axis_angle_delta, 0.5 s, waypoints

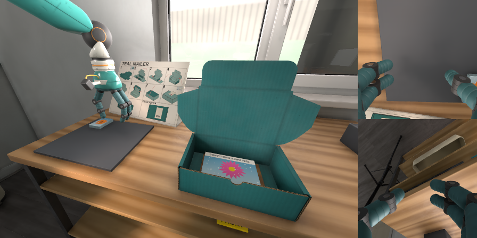R 425 -207 933, 23 -1 -97, 1 100 -1, 35, tips 0 -27 145, 12 25 146, -12 25 147. L 313 530 882, -1 -1 -100, -48 88 0, 71, tips 0 47 146, 12 -41 147, -12 -41 147. Base. Head 46 24. Camera 172 66 1065, 64 65 -41, 72 -70 0

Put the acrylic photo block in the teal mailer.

right position: 0.0 0.0 0.0; gripper: 3.5; thumb: 0.0 0.0 0.0; index: 0.0 0.0 0.1; middle: 0.0 0.0 0.1
left position: -2.0 16.3 -1.5; rotation: 0.75 0.24 0.62 0.3; gripper: 7.2; thumb: 0.0 -0.2 -0.1; index: 0.0 -0.3 0.0; middle: 0.0 -0.3 0.0
base: 0.0 0.0 0.0
